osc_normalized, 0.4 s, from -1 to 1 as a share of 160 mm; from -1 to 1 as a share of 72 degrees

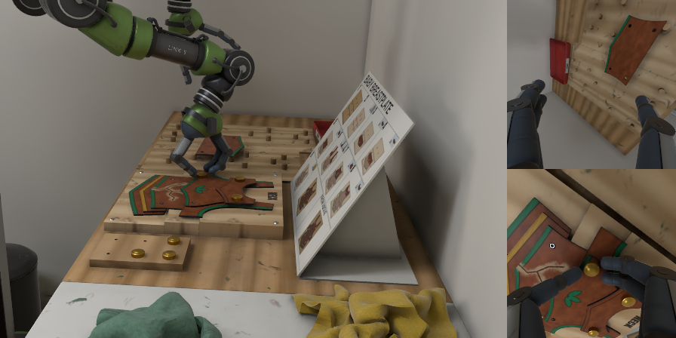R 431 -65 13, 1 0 -100, 84 55 1, 24, tips 0 -21 130, 12 20 131, -12 20 131. L 442 270 196, 58 8 -81, -80 -11 -59, 126, tips 0 75 145, 12 -74 147, -12 -74 147. Base. Camera 465 -1261 453, 6 94 -33, 100 -5 4

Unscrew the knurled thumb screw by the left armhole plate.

[0.000, 0.007, 0.000, -0.004, -0.003, -0.670, 0.62, 0.000, 0.000, 0.000, 0.000, 0.000, 0.000, 0.000, 0.000, 0.000, 0.000, 0.000, 0.000, 0.000, 0.000, 0.000, -1.00, 0.000, 0.000, 0.000, 0.000, 0.000, 0.000, 0.000, 0.000, 0.000, 0.000, 0.000, 0.000]
